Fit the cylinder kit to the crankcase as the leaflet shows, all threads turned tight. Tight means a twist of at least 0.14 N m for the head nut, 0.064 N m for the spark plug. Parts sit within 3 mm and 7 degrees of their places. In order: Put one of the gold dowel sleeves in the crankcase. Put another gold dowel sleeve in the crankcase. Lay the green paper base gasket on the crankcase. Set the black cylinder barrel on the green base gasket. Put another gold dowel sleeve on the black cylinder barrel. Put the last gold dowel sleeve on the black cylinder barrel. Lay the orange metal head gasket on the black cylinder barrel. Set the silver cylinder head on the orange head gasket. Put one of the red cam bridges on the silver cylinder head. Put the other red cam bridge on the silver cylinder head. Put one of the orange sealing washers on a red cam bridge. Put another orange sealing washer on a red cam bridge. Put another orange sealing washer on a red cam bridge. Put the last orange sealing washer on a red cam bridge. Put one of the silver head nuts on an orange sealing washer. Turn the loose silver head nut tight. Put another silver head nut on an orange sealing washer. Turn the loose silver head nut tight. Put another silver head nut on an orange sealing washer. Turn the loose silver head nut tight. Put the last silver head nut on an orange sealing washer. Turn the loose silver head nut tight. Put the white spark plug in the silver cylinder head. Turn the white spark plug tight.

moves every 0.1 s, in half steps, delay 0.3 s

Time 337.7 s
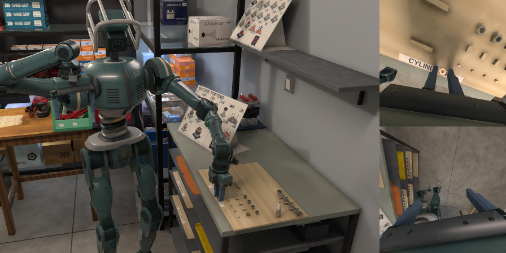C523 R405611523500600500418500442110e337584534 L536711545500600500546500411025e524641617

hold
hold
hold
hold
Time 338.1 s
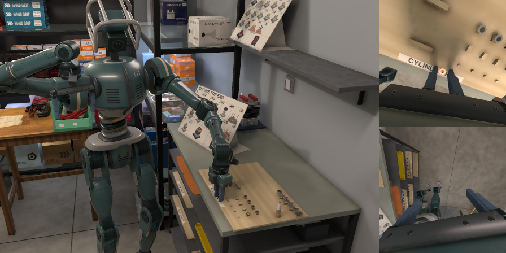C523 R405611523500600500418500442110e337584534 L536711545500600500546500411025e524641617

hold
L500502500500500500484
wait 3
L500498500
L500484502
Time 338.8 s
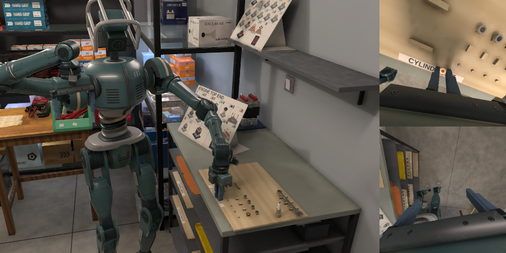C523 R405611523500600500418500442110e337584535 L536711545500600500546500411014e523641617

L502470502
L500464500
L498468500
L500482500
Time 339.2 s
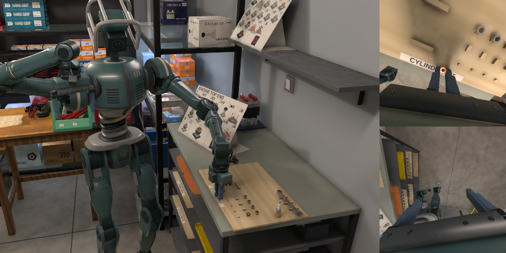C523 R405611523500600500418500442110e337584534 L536708546500600500546500411014e525640618

L500494500
hold
hold
hold
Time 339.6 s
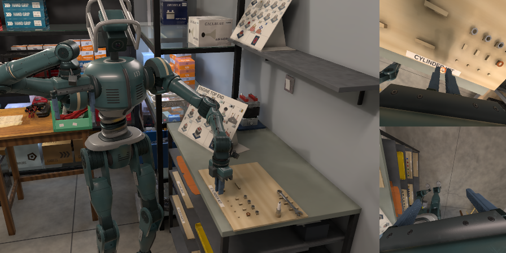C523 R405611523500600500418500442110e337584535 L536703546500600500546500411014e526638619

L514494521500500502500
L531486544
L553476568502502504500
L570470581504504506500
L588464581508510505500e538472555
L599462575512514501500e528464534
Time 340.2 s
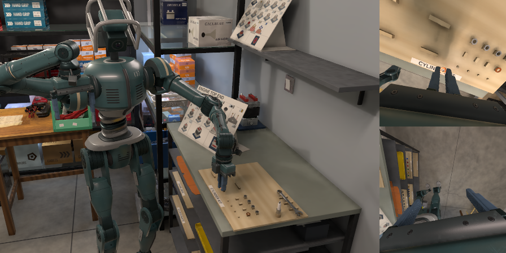C523 R405611523500600500418500442110e337584534 L542700554499600500545501411014e532638627

L603458576514514501500
L598462581516512501500
L592464591514506503500
L585466599514500505500
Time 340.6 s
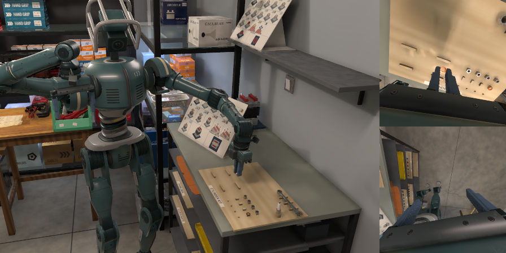C523 R405611523500600500418500442110e337584535 L562692571497600508537509408014e538632637

L577470604514498507500
L572472608514500505500
L568476611510500503500
L562480615506498502500e516478557
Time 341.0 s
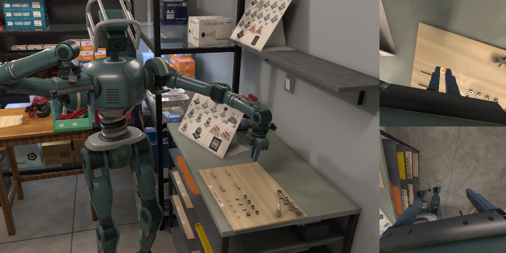C523 R405611523500600500418500442110e337584534 L578686590494598517535518408014e541628642

L558488617500496498500
L551494620496496494500
L537494623496498494500
L525490626494498496500
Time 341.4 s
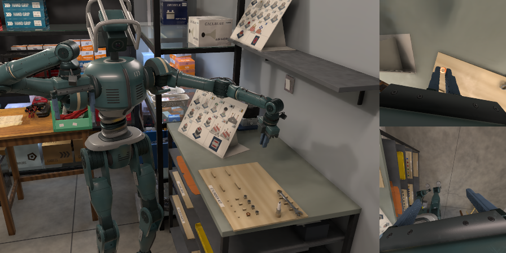C523 R405611523500600501418500442110e337585535 L594680617491597523536524410014e544623656

L513486627490496495500
L505482627488496497500
L497476626486496499500
L493474624486494501500
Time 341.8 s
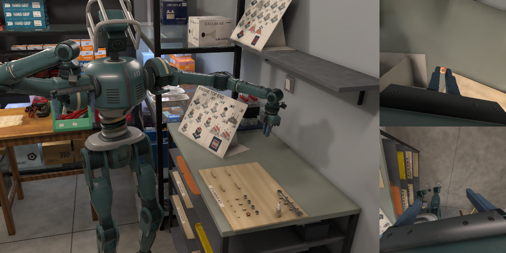C523 R405611523500600501418500442110e337585534 L599678645495598518538518410014e543621680

L489474624486494501500
L487474623486496499500
L485472625488496499500
L483474625488496499500e449470564
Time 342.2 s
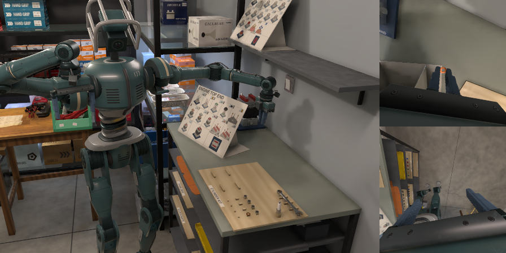C523 R405611523500600501418500442110e337584535 L598673672495600508542509409014e535613703

L483476627490496499500
L485478627492496499500
L484480629498498498500
L483482627500498494500
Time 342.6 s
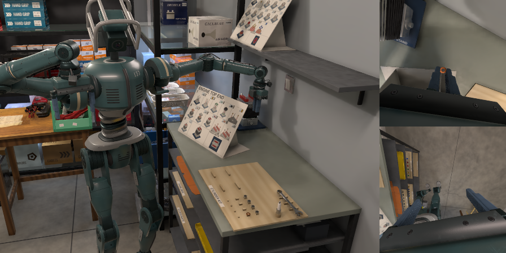C523 R405611523500600500418500442110e337584534 L594667699496600498544500410014e524606717

L481484623502498494500
L482484613502498496500
L488488587
L492494558502500498500
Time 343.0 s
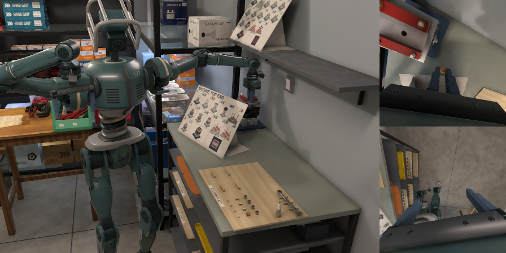C523 R405611523500600501418500442110e337584534 L590663723499600497545498411014e517603722

L496498528
hold
L500500500502500500500
hold
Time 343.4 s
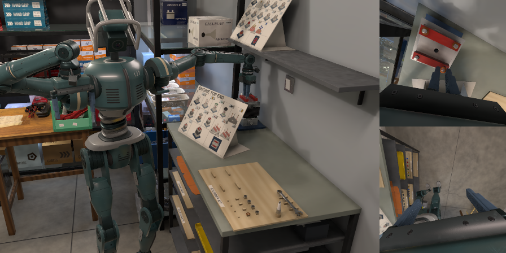C523 R405611523500600500418500442110e337584534 L587661740501600498546498411014e514602725

hold
hold
hold
hold
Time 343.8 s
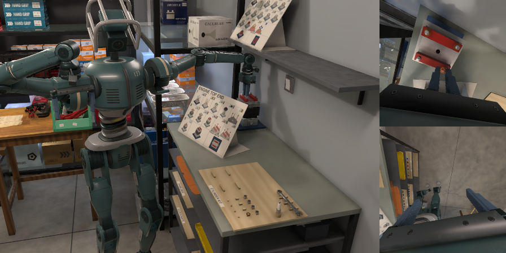C523 R405611523500600500418500442110e337584534 L587661740500600499546499411014e514602725

hold
L500500498
L500502494
L501502492502500500500
L501504490504500502500
L501506492
L500506496
L500506498
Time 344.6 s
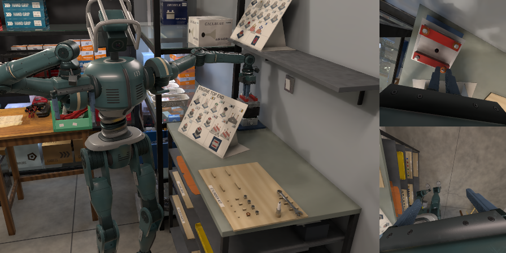C523 R405611523500600500418500442110e337584534 L587661738500600500546500411014e514602725

L500506500
L500508500
L500508500
L500508500
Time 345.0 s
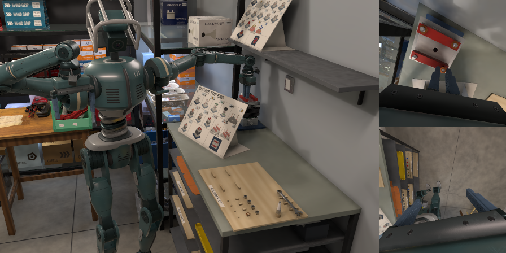C523 R405611523500600500418500442110e337584534 L587663737499600501546501411014e514602724

L500508500
L500508500
hold
hold
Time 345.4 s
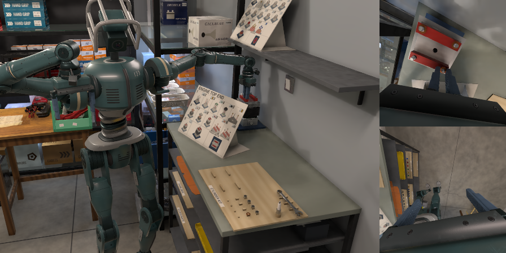C523 R405611523500600500418500442110e337584534 L587664737500600500546501411014e515603724

hold
L502500500500500500510
hold
L500500500
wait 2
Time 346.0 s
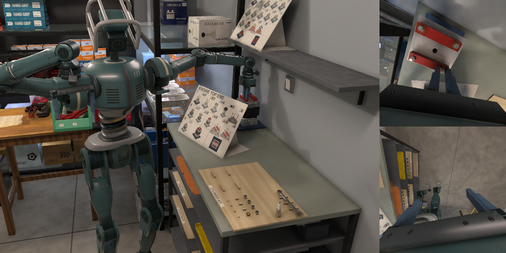C523 R405611523500600500418500442110e337584534 L587665737499600500546501411014e515603724

hold
L500490500
L498474498
L495470484
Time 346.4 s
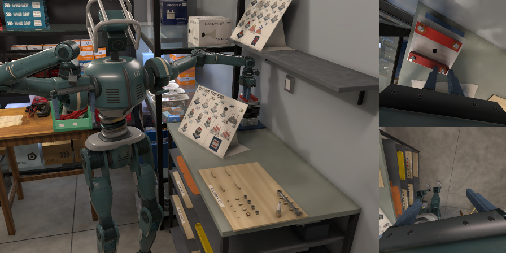C523 R405611523500600500418500442110e337584535 L587665737499600501546501411024e515603724

L491480461
L488492451
L489500459500500502500
L494504475
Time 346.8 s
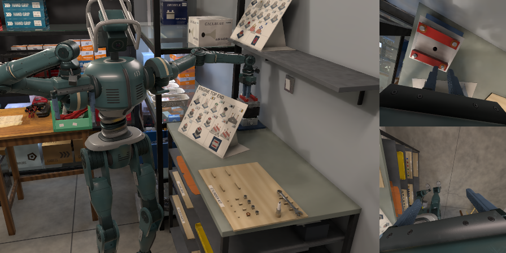C523 R405611523500600500418500442110e337584534 L587660735500600501546501411024e513601725

L499504488
hold
hold
hold
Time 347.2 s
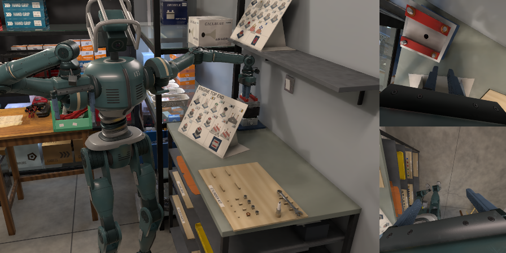C523 R405611523500600500418500442110e337584534 L585660727499600501546501411024e511600726

B504499500
B514495500
B529489499
B542484499
B550481499
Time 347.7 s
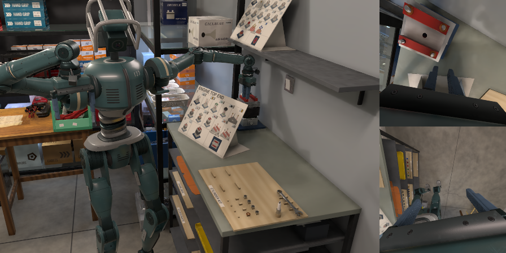C523 R405611523500600500418500442110e338584532 L585660727499600501546501411024e512600724

B552480499
L500500502 B548482499
B539485499
B526490500
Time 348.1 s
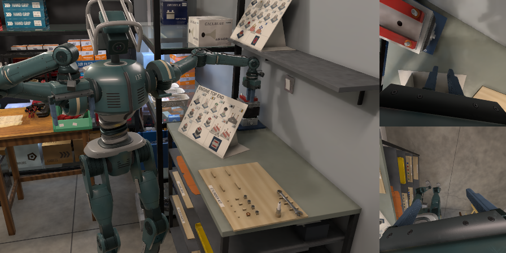C523 R410611503500600500418500443110e343584512 L591660706499600501545501411024e518600703

B512495500
hold
hold
hold
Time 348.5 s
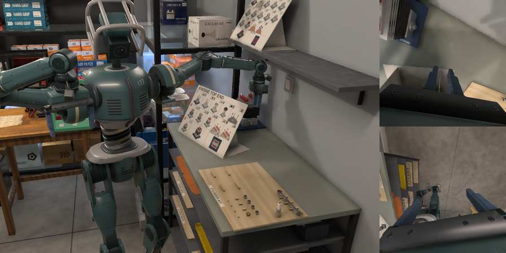C523 R414612487500600501418500443110e346584499 L595660690499600501545502411024e521600690

hold
hold
hold
hold
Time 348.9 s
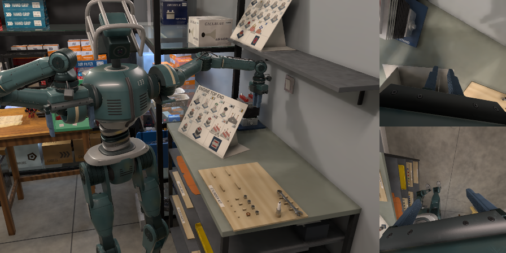C523 R414611488500600500418500443110e346584499 L595660691499600501545501411024e521600690

L502506476
L502514448500500502500
L502520418502502504500
L502524396502502506500
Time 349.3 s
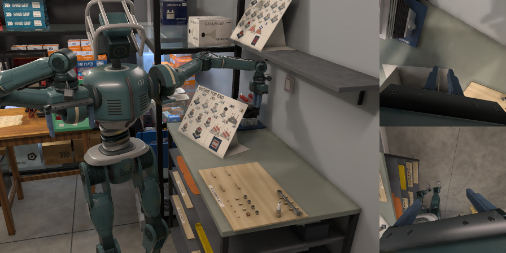C523 R414611488500600500418500443110e346584499 L595661689499600501545501411024e521600690

L499524382502502506500
L497520377502502506500
L493516375
L491514375500500504500
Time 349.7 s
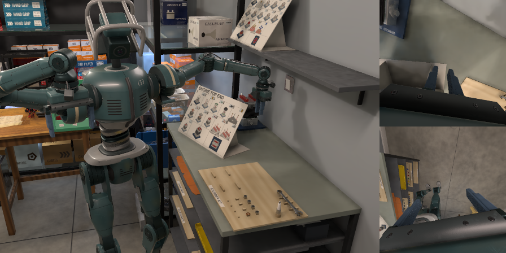C523 R414611488500600500418500443110e346584499 L595666668495600502544504410024e527601686

L487514375500500504500
L483518374
L479520376
L475520378
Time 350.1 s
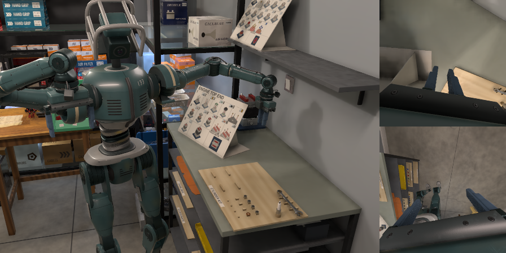C523 R414611488500600500418500443110e346584499 L594669641493600503544506410024e535606679

L473520380500500498500
L471522380
L471522380498500498500
L471522380498498498500
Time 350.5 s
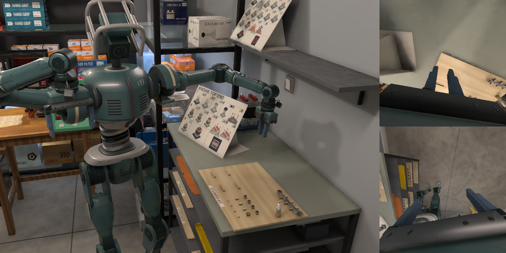C523 R414611488500600500418500443110e346584499 L589674615493600503544505410024e543612668

L469522379498498496500e530530420
L469524379
L469524379498500496500
L469524381
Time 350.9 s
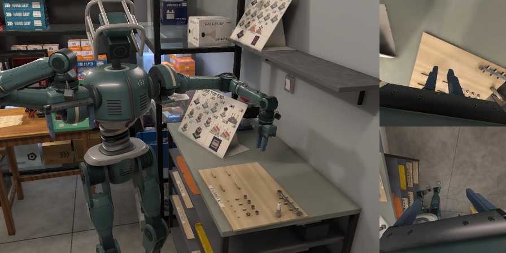C523 R414611488500600500418500443110e346584499 L583679588495600502545504411024e550620653

L467524381498500498500
L467526381498500498500
L467526381498498496500
L467526381498498496500e484516395
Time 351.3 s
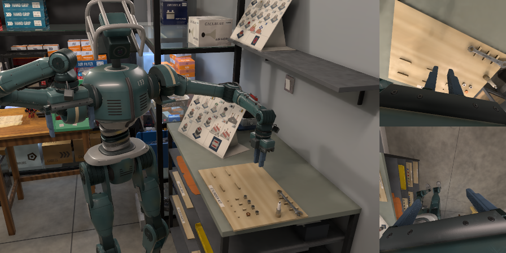C523 R414611488500600500418500443110e346584499 L576684562497600501545502411024e553627632

L466526383498500496500e476510390
L466528385498500496500
L470534393
L474542412498500498500
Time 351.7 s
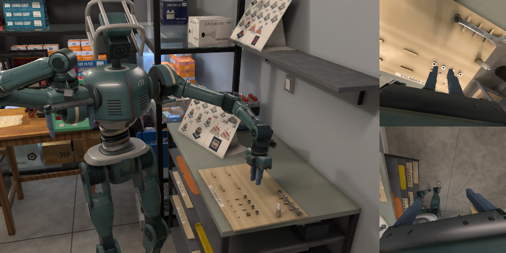C523 R414611488500600500418500443110e346584499 L569690537499600500546501411024e550631608

L486546445
L496544478498500498500
L500526496
L500510500
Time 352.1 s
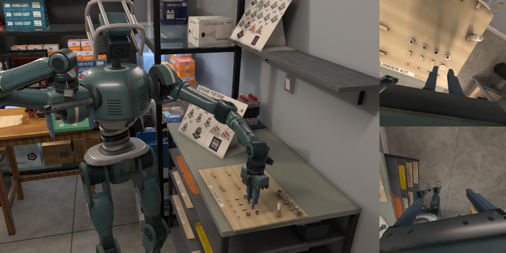C523 R414611487500600500418500443110e346584499 L564699518500600500546500411024e541634588

hold
hold
hold
hold
hold
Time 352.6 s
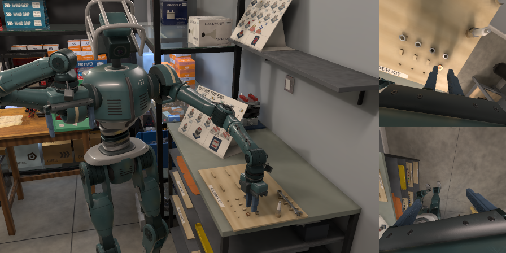C523 R414611488500600500418500443110e346584499 L564702517501600499546499411024e540635587

L496512502
L492524503
L490528503502500502500
L492526503
L496520502
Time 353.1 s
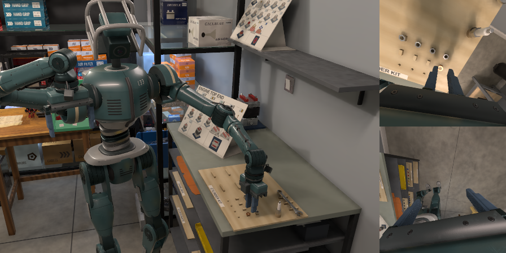C523 R414611488500600500418500443110e346584499 L563705518501600499546499411024e539637588

L500516500500502500500
hold
hold
hold
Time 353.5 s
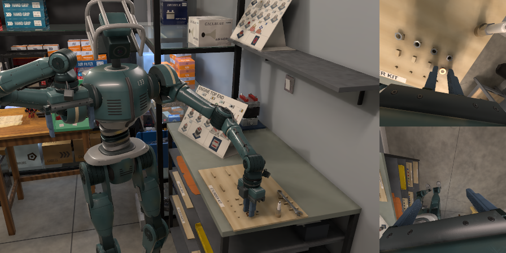C523 R414611488500600500418500443110e346584499 L562709518500600500546500411024e538639587

L500500500500500500485
hold
hold
hold
hold
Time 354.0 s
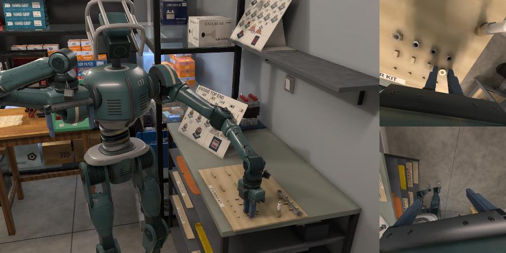C523 R414611488500600500418500443110e346584499 L562710518500600500545500411015e538639587

hold
L500492500
L500476500
L500464500
L500464502
L500476502
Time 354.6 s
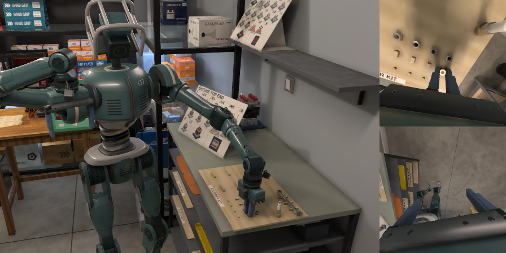C523 R414611488500600500418500443110e346584499 L562708518500600500545500411015e539638587

L500490500
hold
hold
hold
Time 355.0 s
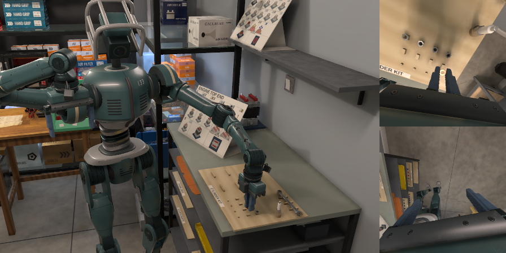C523 R414611488500600500418500443110e346584499 L562702518500600500545500411015e540636589

hold
hold
hold
L498502500
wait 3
B496501500
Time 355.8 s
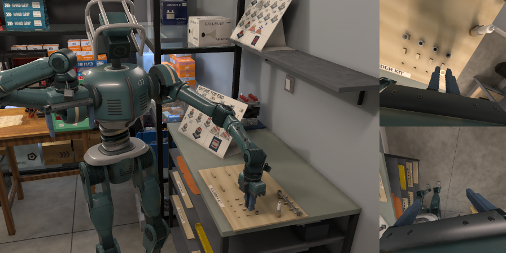C523 R414611488500600500418500443110e346584499 L562702518500600500545500411015e540636588

B487505500
B475509500
B462514500
B452517500
B446520500
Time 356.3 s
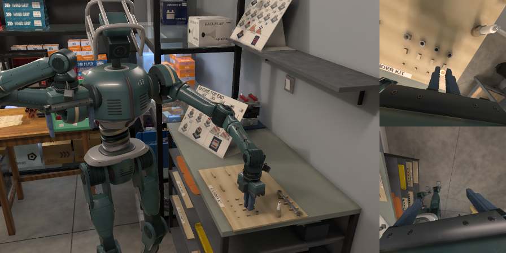C523 R413612490500600501418500443110e344584505 L561703521500600500545500411015e538636594

B443521500
B443521500
B447519500
B455516500
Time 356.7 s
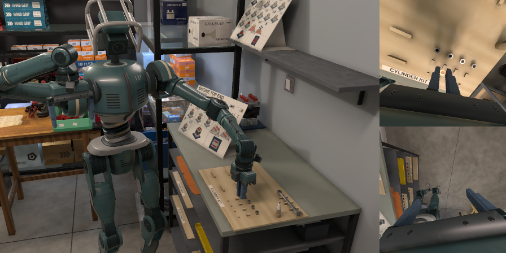C523 R407611513500600501418500443110e338584528 L555702543500600500545500411015e532636617

B465513500
B477508500
B490504500
hold
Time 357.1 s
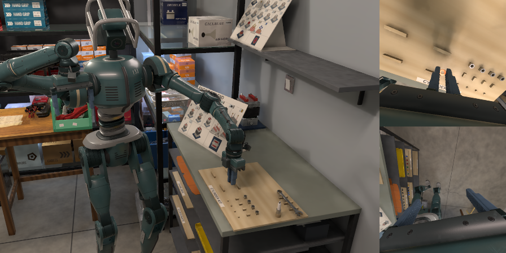C523 R401611536500600500418500443110e332584548 L549702566500600499545499411015e527636638

hold
hold
hold
hold
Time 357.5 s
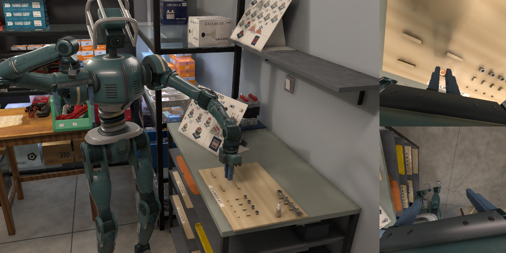C523 R400611539500600500418500443110e332584551 L548702570500600500545500411015e526636640

L500500500
hold
hold
L506494529508490499500
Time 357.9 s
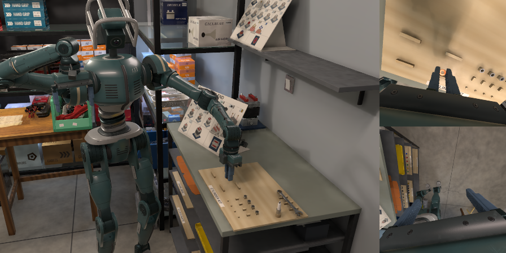C523 R400611539500600500418500443110e332584551 L548702570500600500545500411015e526636640

L514488559516480497500
L523482594526468498500
L528478616532460498500
L531474629534468502500
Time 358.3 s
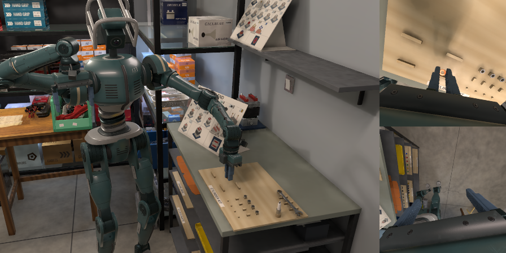C523 R400611539500600501418500443110e332584551 L549701574501600504550503413015e528636644

L532472631531484510500
L534470631525504520500e529476570
L537468627518522529500e525476568
L545464624515534537500e518478553
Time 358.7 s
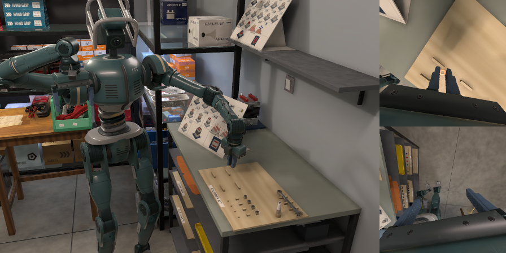C523 R400611539500600501418500443110e332584551 L554696599497597525568520429015e534634657

L554462616513536539500
L569456601496526528500
L580452584477514516500
L591446565461504507500
